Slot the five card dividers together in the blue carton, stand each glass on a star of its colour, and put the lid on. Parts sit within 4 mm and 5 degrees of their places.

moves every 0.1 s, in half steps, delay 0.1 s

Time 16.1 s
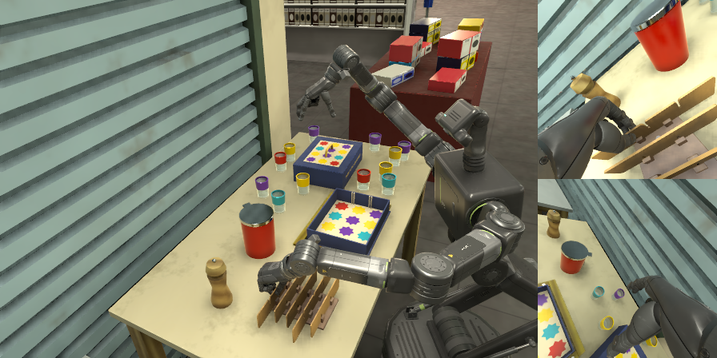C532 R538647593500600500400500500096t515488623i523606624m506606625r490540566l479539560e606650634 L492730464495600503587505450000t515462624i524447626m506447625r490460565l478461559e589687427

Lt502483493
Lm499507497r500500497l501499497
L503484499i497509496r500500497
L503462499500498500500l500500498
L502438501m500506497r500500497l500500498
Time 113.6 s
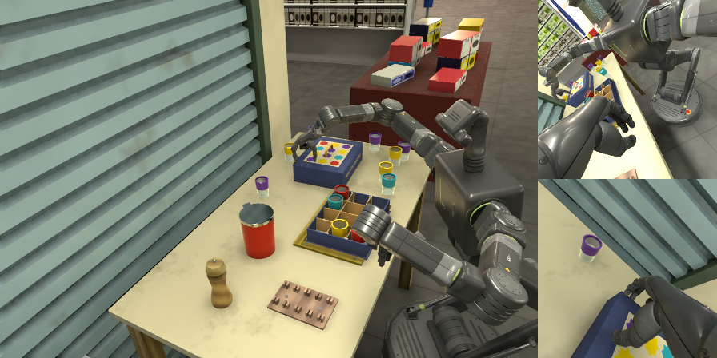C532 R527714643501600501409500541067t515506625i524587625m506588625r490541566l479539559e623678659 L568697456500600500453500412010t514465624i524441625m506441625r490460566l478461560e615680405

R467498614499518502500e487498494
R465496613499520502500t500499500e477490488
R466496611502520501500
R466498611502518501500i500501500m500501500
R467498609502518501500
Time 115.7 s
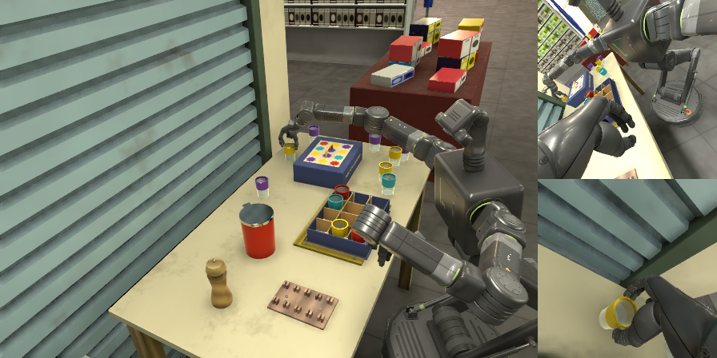C532 R514725689501600500423501564060t515509625i524583625m506584625r490541566l479539559e608682652 L568697456500600500453500412010t514465624i524440625m506441625r490460566l478461560e615680405

Rt500504500i500495500m500495500
Rt500504500i500495500m500495500
Rt500500499i500499500m499500500
Rt500505500i500499500m500499500r500500499
Rt500510499i500497499m500497499r500500497l500501498
Rt501513499i499495499m500495499l501500497
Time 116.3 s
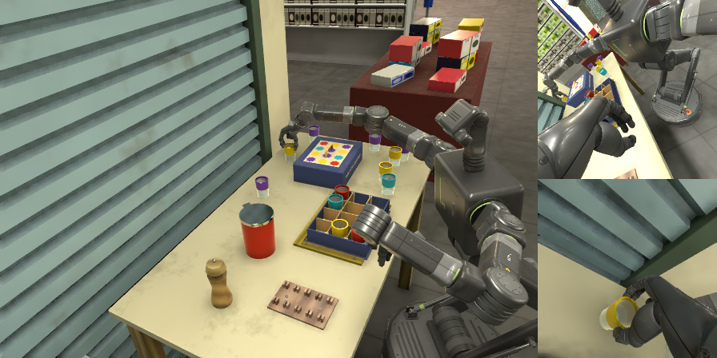C532 R514725689501600500423500564053t515511624i524578625m506579625r490541566l479539559e608682652 L568697456500600500453500412010t514465624i524440625m506441625r490460566l478461560e615680405

R503496495t501511499r500500497l501501497
Rt501512499i499493500m500493499r500500497l501501497
Rr500500497
Rr500500497l500500498
Rr500500497l500500498
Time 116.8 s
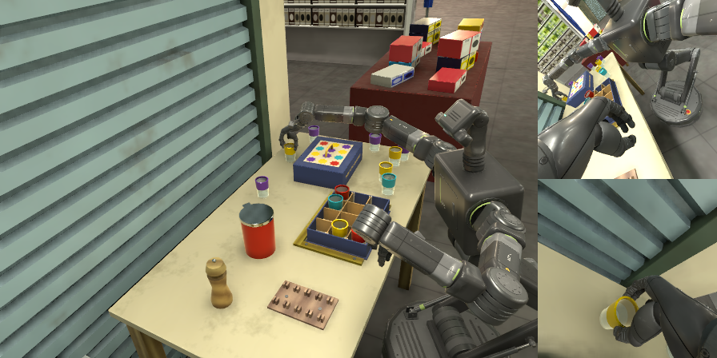C532 R514725688501600500423500564050t515513624i524577626m506578625r490541561l479540555e609682652 L568697456500600500453500412010t514465624i524440625m506441625r490460566l478461560e615680405

hold
R503486499501500503500r500501497l500501498
R503460499
R504432500
R504408498r499501499l500501499
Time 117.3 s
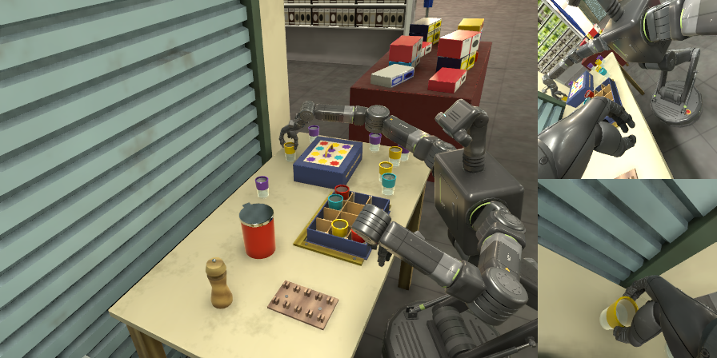C532 R514721689500600500423500564050t515513624i524577626m506578625r490541557l479541552e609680652 L568697456500600500453500412010t514465624i524440625m506441625r490460566l478461560e615680405

R505400489500498500500
R507400474
R513408456500496500500
R519420432500488500500e527464505
R526438410500480500500e539472517
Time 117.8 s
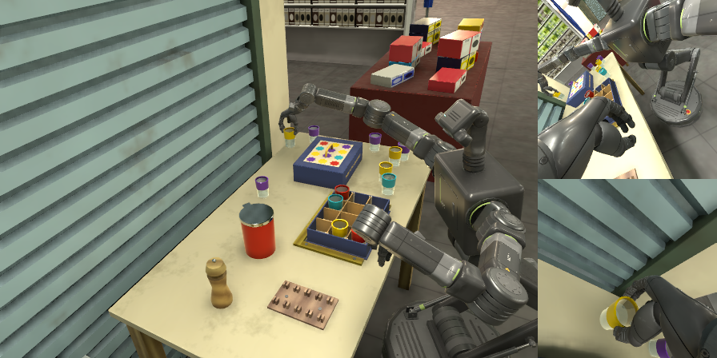C532 R515701685499600500422499563050t515513624i524577626m506578625r490542557l478542551e608673649 L568697456500600500453500412010t514465624i524440625m506441625r490460566l478461560e615680405

R529462393500478500500e543484522
R530482384500478500500
R529494382500478500500
R530496380498476499500
R530498380498476499500
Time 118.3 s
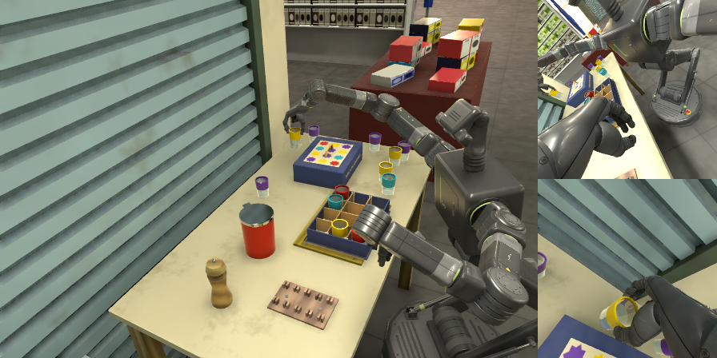C532 R521693657499600501412498547050t515513624i524577626m506578625r490542557l478542551e619670655 L568697456500600500453500412010t514465624i524440625m506441625r490460566l478461560e615680405

R531498378498478499500e508494503
R530498377500478500500e504488498
R529498379498478499500
R529498379498476499500
R529498382498478499500
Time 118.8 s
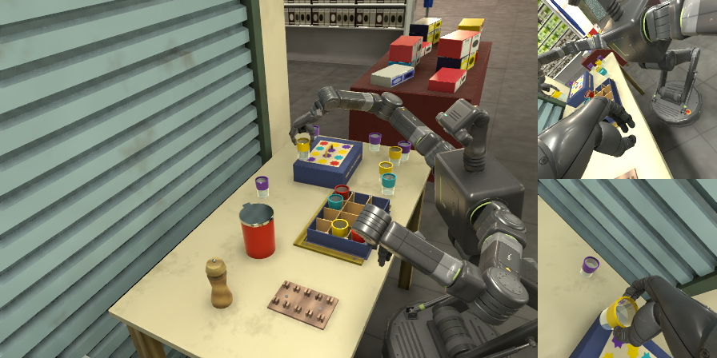C532 R528693627499600501404499529050t515513624i524577626m506578625r490542557l478542551e619668655 L568697456500600500453500412010t514465624i524440625m506441625r490460566l478461560e615680405

R530498380500478500500e483480482
R530498380500478500500e479476477
R530496380500478500500e475474472
R529496382498478499500e470476469
R529496382498480499500e467474465
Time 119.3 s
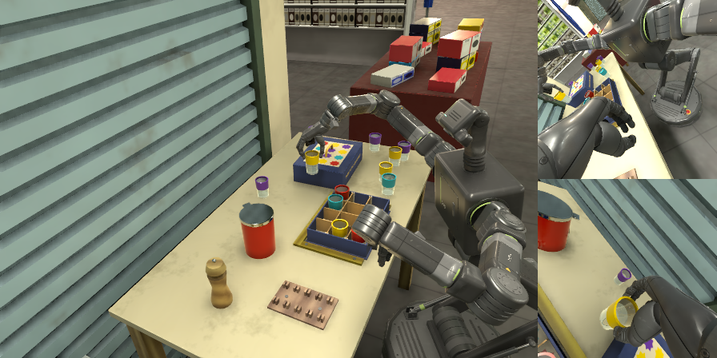C532 R535693598499600501401499511050t515513624i524577626m506578625r490542557l478542551e614663649 L568697456500600500453500412010t514465624i524441625m506441625r490460566l478461560e615680405

R529498382498482499500e464472459
R530504384500482500500e464474456
R527508397500482500500e465480457
R521510421500482500500e474488470
R514512452498486499500
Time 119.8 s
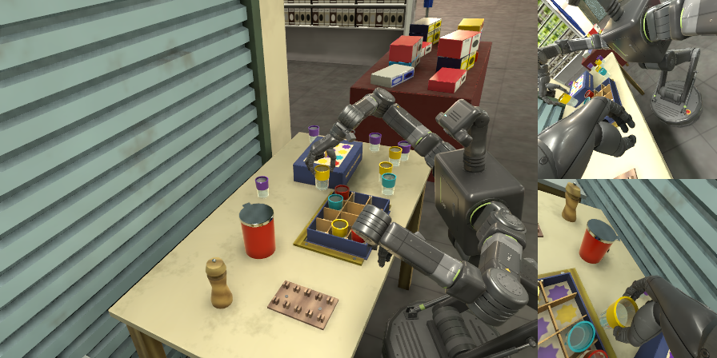C532 R541694571499600501400499495050t515513624i524577626m506578625r490542557l478542551e605658639 L568697455500600500453500412010t514465624i524441625m506441625r490460566l478461560e615680405

R508508479
hold
hold
hold
hold
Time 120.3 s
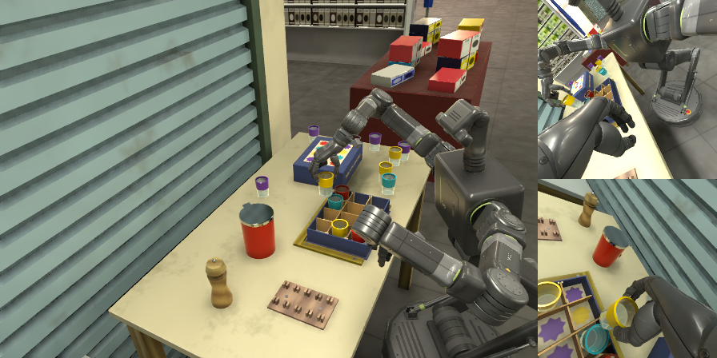C532 R542696566500600500400500490050t515513624i524577626m506578625r490542557l478542551e604658638 L568697456500600500453500412010t514465624i524441625m506441625r490460566l478461560e615680405

hold
R502496504
R501498506
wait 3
B499499503
B496495516
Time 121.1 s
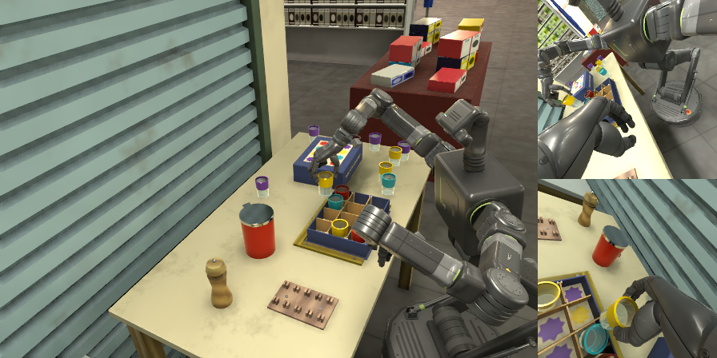C532 R542696567500600500400500490050t515513624i524577626m506578625r490542557l478542551e605658639 L568697456500600500453500412010t514465624i524441625m506441625r490460566l478461560e615680405

B492488534
B488483548
B487482550
B489484543
B493490527
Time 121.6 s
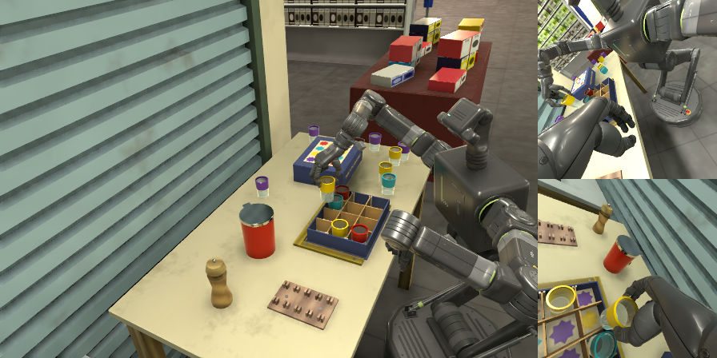C532 R544696556500600500403500476050t515513624i524577626m506578625r490542557l478542551e594658636 L585697450500600500466500406010t514465624i524440625m506441625r490460566l478461560e641680406

hold
hold
hold
hold
hold
